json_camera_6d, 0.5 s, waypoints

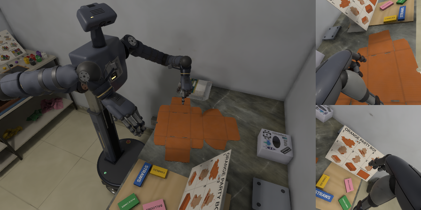R -105 66 685, 3 74 67, 89 28 -35, 96, tips 15 -12 123, 21 106 124, 4 106 125, -13 107 122, -28 104 102. L 144 -53 1221, -19 72 67, -22 -69 69, 72, tips 15 12 123, 15 -105 124, 6 -44 74, -10 -40 66, -22 -39 60. Base. Camera 1875, -3 -74 -67
{"right": {"position": [-0.105, 0.066, 0.685], "rotation": [0.445, -0.610, 0.656, 0.895, 0.276, -0.351], "gripper": 0.096, "thumb": [0.015, -0.012, 0.123], "index": [0.021, 0.106, 0.124], "middle": [0.004, 0.106, 0.125], "ring": [-0.013, 0.107, 0.122], "little": [-0.028, 0.104, 0.102]}, "left": {"position": [0.144, -0.053, 1.221], "rotation": [-0.957, 0.023, -0.290, -0.224, -0.693, 0.685], "gripper": 0.072, "thumb": [0.015, 0.012, 0.123], "index": [0.015, -0.105, 0.124], "middle": [0.006, -0.044, 0.074], "ring": [-0.010, -0.040, 0.066], "little": [-0.022, -0.039, 0.060]}, "base": [0.000, 0.000, 0.000]}

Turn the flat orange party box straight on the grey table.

{"right": {"position": [-0.105, 0.066, 0.685], "rotation": [0.445, -0.609, 0.656, 0.895, 0.275, -0.352], "gripper": 0.096, "thumb": [0.015, -0.012, 0.123], "index": [0.021, 0.106, 0.124], "middle": [0.004, 0.106, 0.125], "ring": [-0.013, 0.107, 0.122], "little": [-0.028, 0.104, 0.102]}, "left": {"position": [0.094, -0.079, 1.342], "rotation": [-0.971, -0.130, 0.203, 0.241, -0.559, 0.793], "gripper": 0.072, "thumb": [0.015, 0.012, 0.123], "index": [0.015, -0.106, 0.124], "middle": [0.006, -0.044, 0.074], "ring": [-0.010, -0.040, 0.066], "little": [-0.021, -0.039, 0.060]}, "base": [0.000, 0.000, 0.000]}
